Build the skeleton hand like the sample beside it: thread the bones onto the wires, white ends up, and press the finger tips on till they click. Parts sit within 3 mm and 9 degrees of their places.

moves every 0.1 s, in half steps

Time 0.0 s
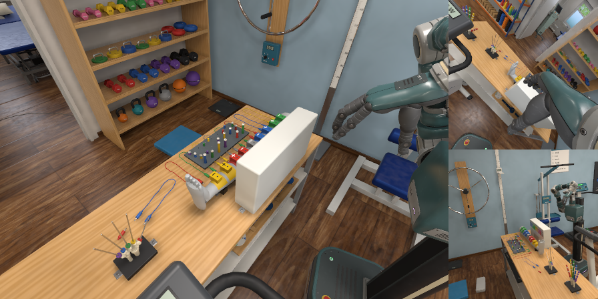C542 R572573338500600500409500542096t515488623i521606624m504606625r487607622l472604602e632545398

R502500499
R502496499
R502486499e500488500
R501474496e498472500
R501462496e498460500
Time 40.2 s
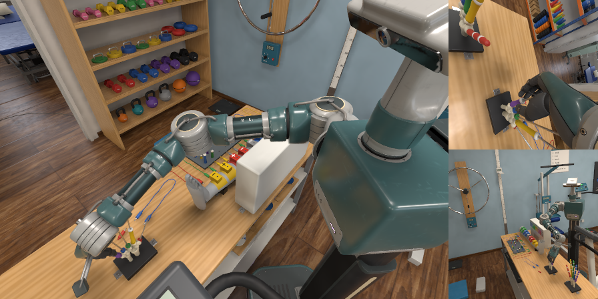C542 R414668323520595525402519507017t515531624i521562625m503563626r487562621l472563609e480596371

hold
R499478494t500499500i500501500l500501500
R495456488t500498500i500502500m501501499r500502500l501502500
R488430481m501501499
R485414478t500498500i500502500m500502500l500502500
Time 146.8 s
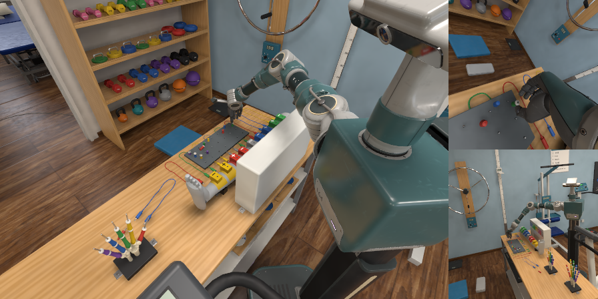C542 R512688517500600500510500599023t515528624i521565625m504565625r487566622l473568610e556585449

hold
R501510496t500501500m500499500r500499500l500499500
R501522494t501503500i500499500r500496500l500496500
R501528494t500501500m500498500r500498500l500498500
R503526497t500503500i500496500m500496500r500495500l500494500
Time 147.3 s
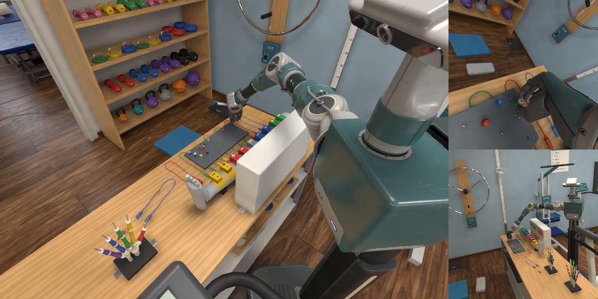C542 R512692517500600500510500599020t515530624i521564625m504564625r487563622l473565610e553587449

R503516497t500503500i500496500m500496500r500495500l500494500
R501508496i500496500m500495500r500495500
Rt500503500i500495500m500495500r500495500l500494500
Rt500503500m500495500r500495500l500494500
Rt500503500i500495500m500495500r500495500l500494500
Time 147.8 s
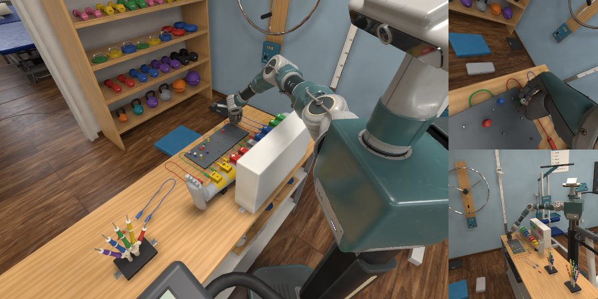C542 R512694517500600500510500599008t515534624i521557625m504557625r487555622l472556610e551588448

Rt500503500i500495500m500495500r500495500
R503494495t500499500i500495500m499500500
R503476495t500502499i500499499m500499499r500497500l500498500
R500456492t500507498i500498499m500499499
R494442482500496500500t501510497i500498498m500498499
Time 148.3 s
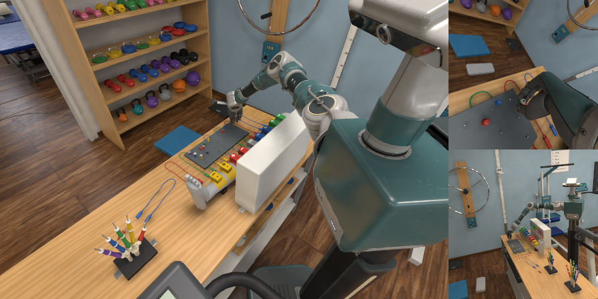C542 R512689516500600500510500599005t515535624i521555625m504555625r487550622l472552610e555586449

R486438466500492500500t501508498m500498499
R474448444500488500500i500496499m500497499r500499500
R463464425500484502500t500507498i499495498e534488502
R455472413500480502500t500508498i499494498m501496498e526496502
R452472408500478500500t500509498i499493498e518498500
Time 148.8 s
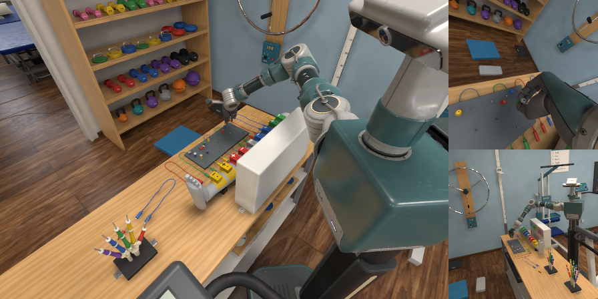C542 R504678501499600501498499600004t516536624i521555625m504555625r487549622l472551610e566580450

R451470406500478500500i500494498
R451472406500478500500t500509497
R451472406500478500500
R451472406500478500500
R451472406500478500500t500507498i499495499
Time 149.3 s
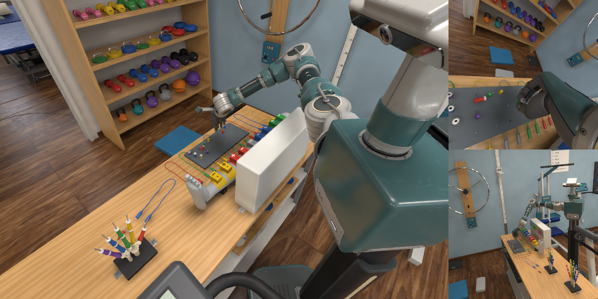C542 R489670474499600501476499597004t516536624i521555625m504555625r487549622l472551610e567579450

R451472406500478500500t500506499i499496499m500497499
R449470405500478500500
R451470406500478500500t500506498i500496498
R451470406500478500500
R451470406500480502500
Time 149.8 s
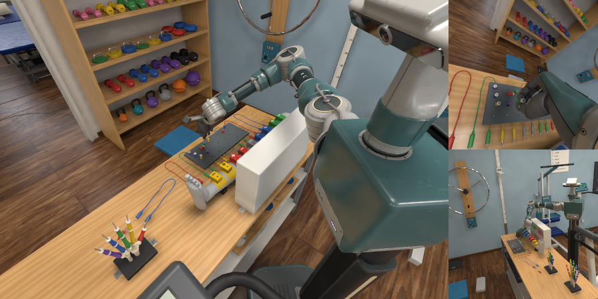C542 R475662449499600502457498590004t516536624i521555625m504555625r487549622l472551610e561581450

R451470406500480502500
R451472406500478500500
R451472406500478500500
R451470404500478500500
R453470404500478500500e435510486
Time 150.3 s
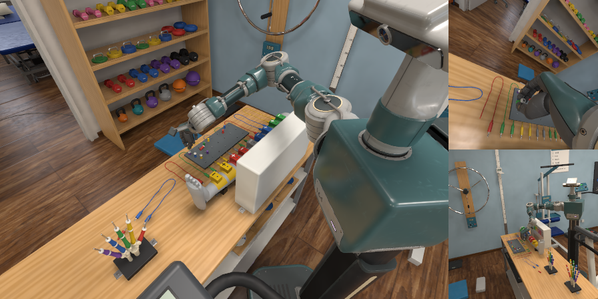C542 R462655425499600502440498580004t516536624i521555625m504555625r487549622l472551610e547585448

R453470404500478500500e434502484
R453470404500478500500
R456472403502478500500
R458472403501478502500
R458472401500478502500
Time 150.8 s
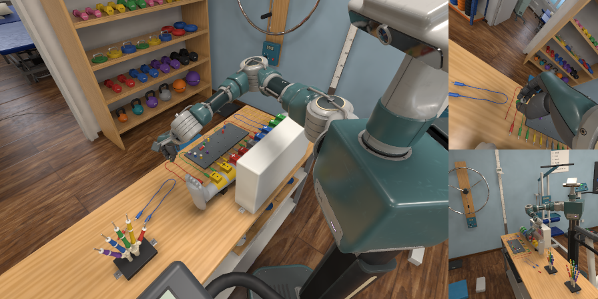C542 R449648399498600502425497566004t516536624i521555625m504555625r487549622l472551610e528586442

R460472402500478500500
R460472402500478500500
R462474400500478500500e434494457
R465472399500478502500e432490449
R465472399500478502500
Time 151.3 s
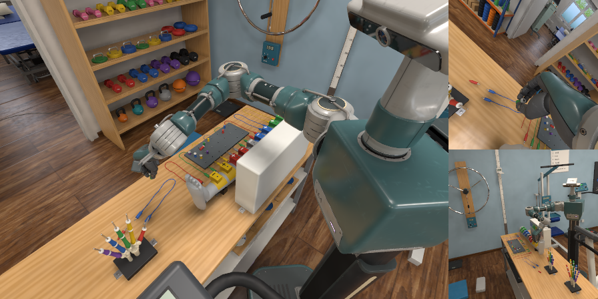C542 R438641373497600502413497549004t516536624i521555625m504555625r487549622l472551610e509586430

R467474399500478500500
R467474399502478500500
R467474399501478502500
R465474399500478502500e450488436
R466476401500480500500e454486435
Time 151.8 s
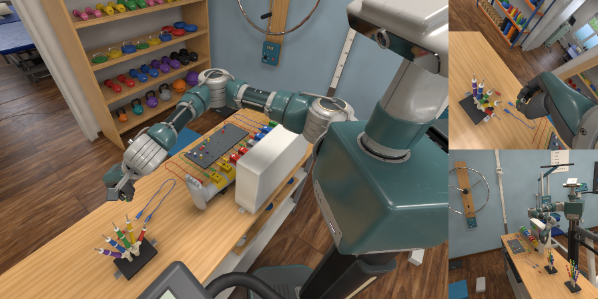C542 R428634346497600502405496531004t516536624i521555625m504555625r487549622l472551610e494584413

R470476410500482500500e461490439
R477482425500484502500e471494450
R485498451500490502500
R494512472500494500500
R498514489
